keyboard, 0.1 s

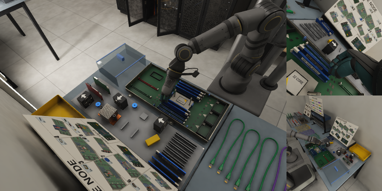R 77 620 416, 0 100 0, -63 0 -77, 6, tips 12 30 104, 19 49 106, 3 48 105. Base. Camera 684, -4 81 58, 100 5 0

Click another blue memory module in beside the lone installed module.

> z4
